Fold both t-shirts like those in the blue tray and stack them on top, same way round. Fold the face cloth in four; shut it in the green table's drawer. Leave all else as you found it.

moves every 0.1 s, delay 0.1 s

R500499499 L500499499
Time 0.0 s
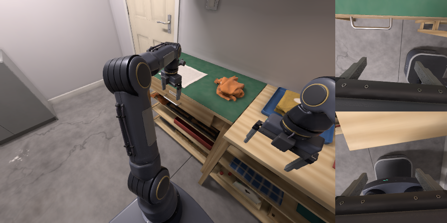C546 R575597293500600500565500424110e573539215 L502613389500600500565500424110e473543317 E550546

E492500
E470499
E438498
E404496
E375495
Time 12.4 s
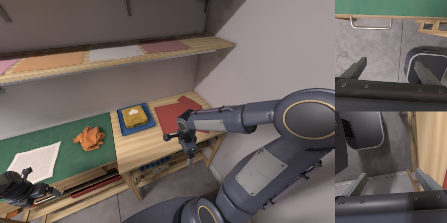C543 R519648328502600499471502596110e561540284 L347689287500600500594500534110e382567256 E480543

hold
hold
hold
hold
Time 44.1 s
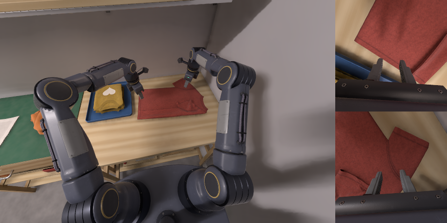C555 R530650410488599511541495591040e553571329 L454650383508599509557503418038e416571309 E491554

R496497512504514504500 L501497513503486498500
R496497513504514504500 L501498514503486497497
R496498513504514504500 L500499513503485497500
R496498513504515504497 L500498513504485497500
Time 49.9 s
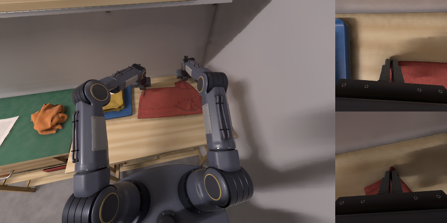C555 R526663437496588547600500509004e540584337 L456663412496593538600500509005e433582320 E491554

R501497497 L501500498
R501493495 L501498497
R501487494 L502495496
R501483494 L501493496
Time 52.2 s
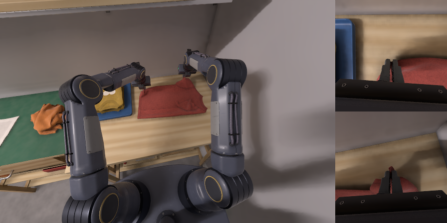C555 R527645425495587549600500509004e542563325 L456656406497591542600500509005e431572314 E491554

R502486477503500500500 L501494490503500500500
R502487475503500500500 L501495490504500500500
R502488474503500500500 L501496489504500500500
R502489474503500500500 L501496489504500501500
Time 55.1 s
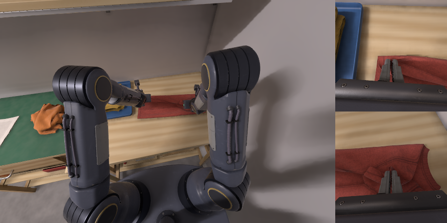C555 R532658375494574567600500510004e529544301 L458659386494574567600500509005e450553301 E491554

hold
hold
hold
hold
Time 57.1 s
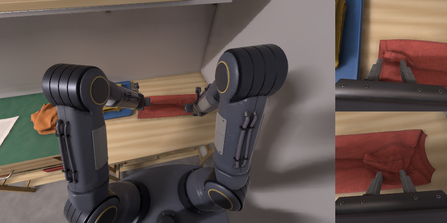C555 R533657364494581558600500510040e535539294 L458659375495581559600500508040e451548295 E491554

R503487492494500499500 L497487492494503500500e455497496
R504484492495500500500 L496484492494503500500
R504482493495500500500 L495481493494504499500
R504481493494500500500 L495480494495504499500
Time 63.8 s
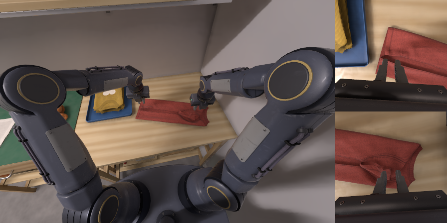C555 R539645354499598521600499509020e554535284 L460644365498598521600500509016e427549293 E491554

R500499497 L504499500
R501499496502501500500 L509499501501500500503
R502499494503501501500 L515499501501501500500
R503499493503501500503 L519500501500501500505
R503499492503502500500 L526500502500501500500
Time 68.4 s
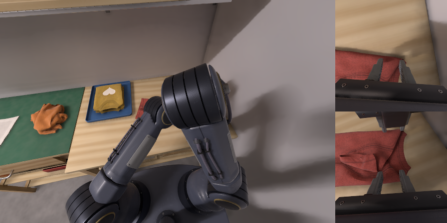C555 R546657341507581559599500488037e508542283 L554658372503596527599500488037e492587307 E491554

R499507499 L498507500
R499507499 L498507500
R499507499 L498507500
R500507499 L498507500
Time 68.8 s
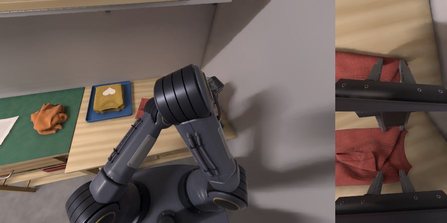C555 R546660341507581559599500488037e505546287 L553661373503596527599501488037e492588308 E491554

R500506499 L498505500
R499504499 L498504500
hold
R499501499
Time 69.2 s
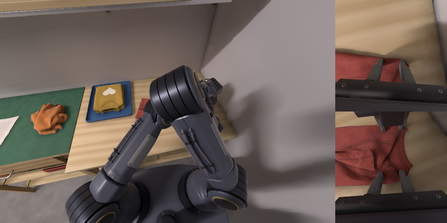C555 R546662341507581559599500488037e503549291 L553663373503596528599500487037e492589308 E491554

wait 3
R499502500500500500495 L499501499500500500494
R498502500 L498501499
R497502500499500499490 L497501500500500500490
R496502500 L496501500
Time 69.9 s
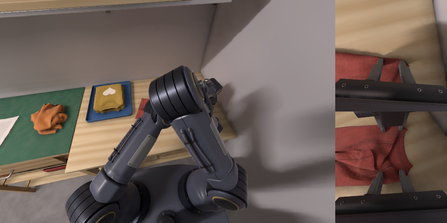C555 R546662341507580559599500488037e502549291 L553663373503596528599500488031e492589309 E491554

R497502499499500500494 L496501500500500500495
R497502499 L496501500
R497502499500500500495 L497501499500500500495
R496502499 L496501499
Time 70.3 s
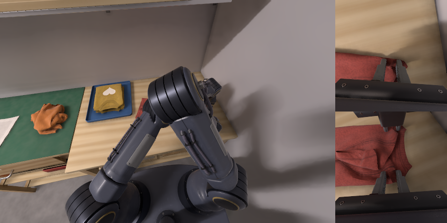C555 R545662341507581559599500488022e502549290 L552663373503596528599500487022e491588309 E491554

R496502499499500500494 L496501499500500500495
R496502500499500500500 L496501500
R496502500499500500494 L496501500500500500494
R495502500500499499494e493504500 L496501500500500500494
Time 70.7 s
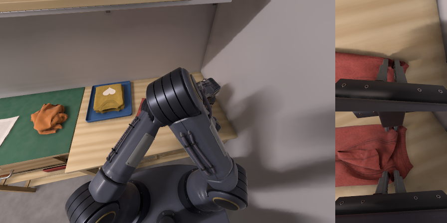C555 R544662341507581559599500487013e501549289 L550663373503596528599500487013e490587309 E491554

Re493505500 L497501499
R497502499499500500500 L497501499
hold
R496499500 L496498500500500499500
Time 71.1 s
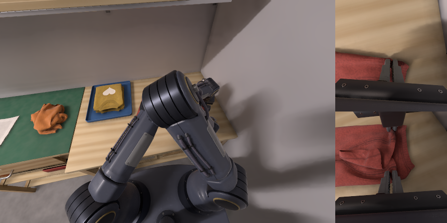C555 R543662341508580559599499488005e500549288 L550663373503596528599500487005e489586309 E491554

R494495500 L494494500499500499500
R491491500499500499500 L491489500499500498500
R490486500499500499495 L490485500499501498500
R487482501499500499500 L487481500499501497500
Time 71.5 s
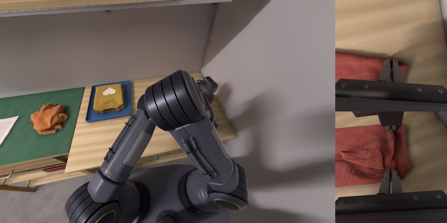C555 R541661341508581558599499487004e501547284 L547661373505596527599499487005e486584310 E491554

R484480501498501499500 L484479501499501496500
R481477501498501499500 L481476502499501495500
R480476501498501499500 L480476502498501495500
R487484500 L486484500
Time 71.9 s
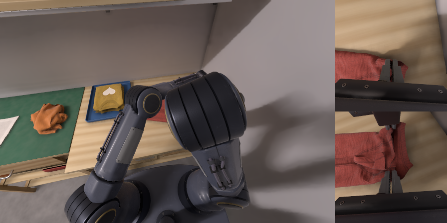C555 R535653342509582556599498486004e512538271 L541653374510596525599493486004e477576310 E491554

hold
R500499500
hold
L500499499
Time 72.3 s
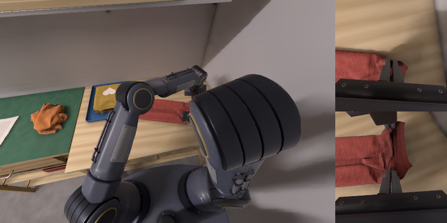C555 R532649343510583555599497486002e518535267 L538649375513596524598490486004e473573311 E491554

hold
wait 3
R490488500499501499500 L490488501500500498500e485494503
R480477501498501498500 L480476502499501495500
R473471502497501498500 L472469503498501494500
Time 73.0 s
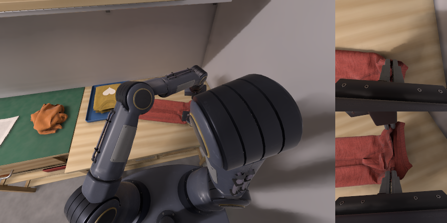C555 R531648343511583554599496486002e519535266 L537648375513596524598490485004e471572311 E491554

R474473502497501498500e527494492 L474472502498501494500
R474474503497501498500e519497496 L474474503498501494500
R473475502498501498500e510499498 L472474503498502494500
R472475502497502498500 L470474502497502494500
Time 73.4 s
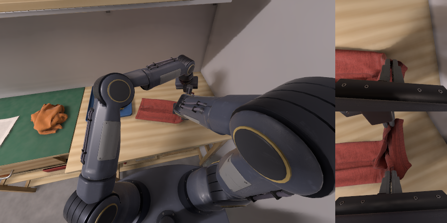C555 R520636344514585551599493484002e530532261 L526636376522595521597481484004e457566311 E491554

R470475503497502498500 L469474503497502493500
R469478503497501498500 L469478503497501493500
R468482503497501497500 L467482504497501493500
R469492503497502497500 L468492503497502493500
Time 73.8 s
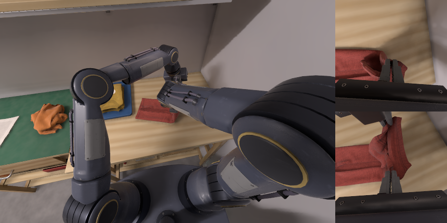C555 R508627345518587547598489483002e530532262 L514626378532593517594471483004e444562309 E491554

R470502503497502498500 L469502503497502493500
R469512503497501498500 L468512503497501493500
R469518503496501498500 L469518504498501493500
R469522503497501498500 L470522503498502493500
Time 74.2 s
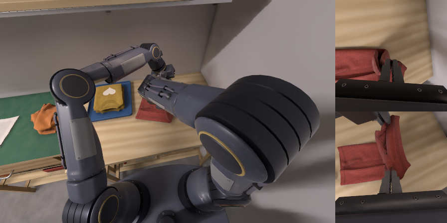C555 R495627347522588542597485481002e519535265 L501626380541590512590461482004e432563309 E491554

R471523503497501498500 L471523503498502493500
R472524503497501499500 L471524503498501493500
R474524503497501499500 L473524503498501494500
R475525502498501499500 L474525503497501494500
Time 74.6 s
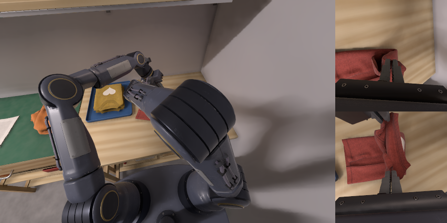C555 R483636349526589537596481480002e505542271 L489636381550586509586452482004e420569310 E491554

R476525502498501499500 L476525503498501495500
R476524502498501499500 L475526502498501496500
R477523502498501499500 L477524502499501497500
R479521502 L479521502
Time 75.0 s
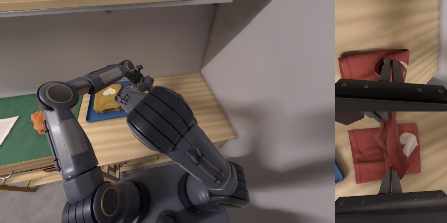C555 R473647350528590534595478479002e494550277 L478647383557582505581445482004e412578311 E491554

R482520502 L481519502500500499500
R485515501 L484515502e490515502
R488513500 L486514501
R491509500 L490510500
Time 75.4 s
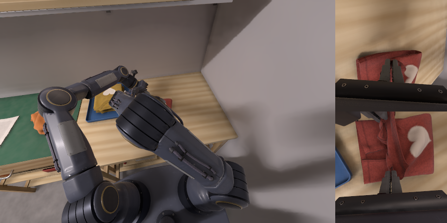C555 R465655351529590533595477479002e487557280 L470655384559581504580443482004e407584312 E491554

R494507500 L493507500
R497503500 L497503500
hold
hold
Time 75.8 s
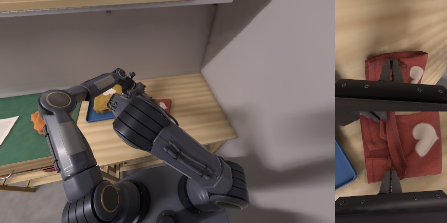C555 R462658351529590533595477479002e484560281 L467658384559581504580443482004e405586312 E491554

hold
hold
R501500499
R502500499 L502500500
L503500500
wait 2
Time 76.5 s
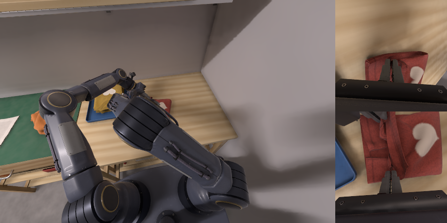C555 R462659351529590533595477479002e484560281 L467659384559581504580443482004e405587312 E491554

hold
R500500500500500501510 L499499499500500502500
R499500500500499502511 L498499499501500505509
R497499500500499503500 L497498500501499508500
R495499499500499504521 L496498500502498510518
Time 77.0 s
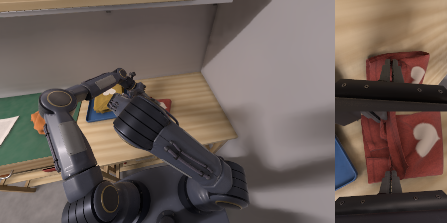C555 R461659351527590533596479480002e485560281 L466659384555583505583447482004e406585312 E491554

R494499500499498504500 L495499500502498511500
R495499500499498504517 L495499500501499511519
R495498501500499505500 L495498501501499511500
R495498500500499505509 L494498500502498512509
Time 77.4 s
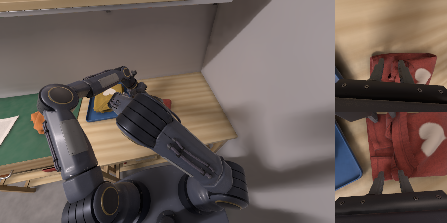C555 R459658351521592533597484482032e486559282 L464658385542591507590460483032e411580312 E491554

R495498500500498504500 L495498499502498512500
R495499500500498504504 L495498500501498511504
R496499500499499504500 L496499500501499509500
R497499500 L497498500501499506500
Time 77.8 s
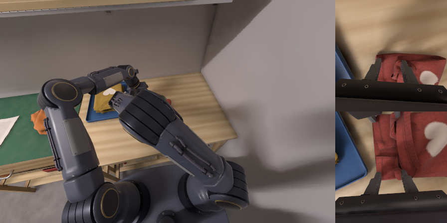C555 R456658352515593533598490484045e488558283 L461658385527596510596475485045e416574311 E491554

L499498499501500504500
hold
L501500499500500500500
hold
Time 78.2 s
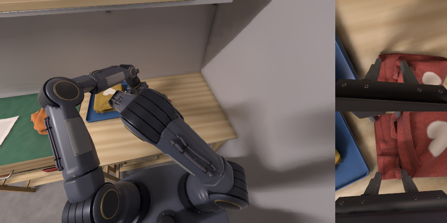C555 R455658352514594532598491484045e488557284 L460658385522597511597480485045e418572311 E491554

R501499499501499501497 L501499499500500500497
R502497499 L503497498
R504495500500500501500 L504494497500500501491
R507492500500500502494 L506492496
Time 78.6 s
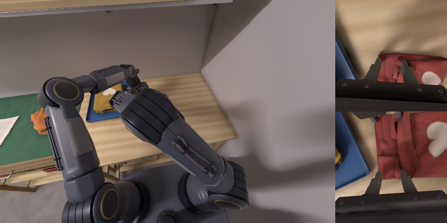C555 R456657352513593533599492485042e489557283 L461657385522597511597479485044e418572311 E491554

R509491500500499502485 L507490496500500501488
R511488501500499503500 L510488495
R513488501500499503491 L511487494500500501491
R514489502501499503500 L513489494500500502500
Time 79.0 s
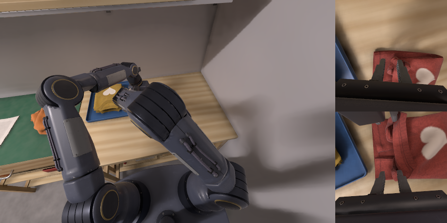C555 R459654353509594533599495486020e493553283 L464653383521597511597481485019e420570310 E491554

R515492501501499503495 L513492494500500502496
R515495501500499503500 L514495494
R516498501 L515497495
R518499500 L519499495
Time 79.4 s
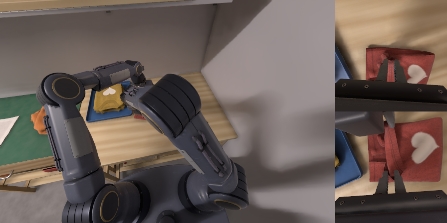C555 R465651353505594534599500487013e499548283 L469650381519597511597482485013e423567309 E491554

R521500499 L521501495
R522501498 L522502495
R522502498 L521502496
R519503498 L518502497
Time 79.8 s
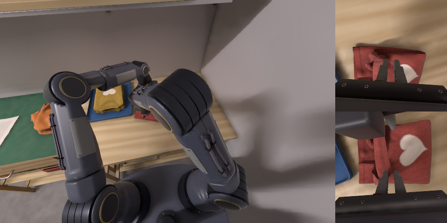C555 R473652353505594534599500488013e503546283 L477651380519598510597482485013e427566310 E491554

R515503498 L515503498
R508505498 L509505498
R504507499 L505507499
R501510499500500500500 L502510499
